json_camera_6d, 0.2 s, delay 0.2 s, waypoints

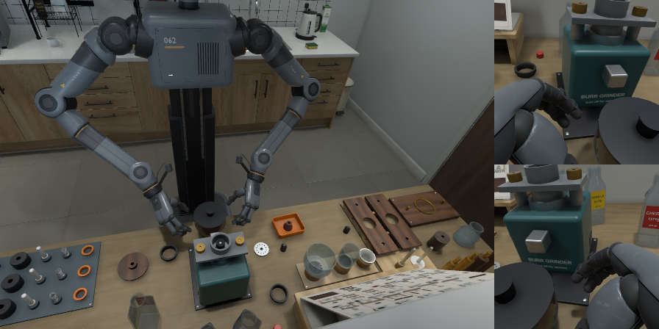R -216 192 971, 56 50 66, 15 73 -67, 70, tips 17 4 123, 28 90 125, 6 90 124, -13 41 66. L -50 173 1015, -68 65 35, -36 -71 61, 70, tips 17 -4 123, 27 -90 125, 6 -90 124, -13 -40 67. Base. Camera 915, 8 -73 -68
{"right": {"position": [-0.216, 0.192, 0.971], "rotation": [0.817, -0.471, -0.332, 0.148, 0.728, -0.669], "gripper": 0.070, "thumb": [0.017, 0.004, 0.123], "index": [0.028, 0.090, 0.125], "middle": [0.006, 0.090, 0.124], "ring": [-0.013, 0.041, 0.066]}, "left": {"position": [-0.050, 0.173, 1.015], "rotation": [-0.640, -0.290, -0.711, -0.358, -0.707, 0.611], "gripper": 0.070, "thumb": [0.017, -0.004, 0.123], "index": [0.027, -0.090, 0.125], "middle": [0.006, -0.090, 0.124], "ring": [-0.013, -0.040, 0.067]}, "base": [0.000, 0.000, 0.000]}

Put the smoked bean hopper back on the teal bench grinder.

{"right": {"position": [-0.181, 0.199, 0.989], "rotation": [0.820, -0.468, -0.329, 0.147, 0.728, -0.670], "gripper": 0.070, "thumb": [0.016, 0.003, 0.123], "index": [0.028, 0.090, 0.124], "middle": [0.006, 0.090, 0.124], "ring": [-0.013, 0.041, 0.066]}, "left": {"position": [-0.085, 0.187, 1.016], "rotation": [-0.642, -0.289, -0.710, -0.358, -0.706, 0.611], "gripper": 0.071, "thumb": [0.017, -0.004, 0.123], "index": [0.028, -0.090, 0.125], "middle": [0.006, -0.091, 0.124], "ring": [-0.013, -0.040, 0.066]}, "base": [0.000, 0.000, 0.000]}
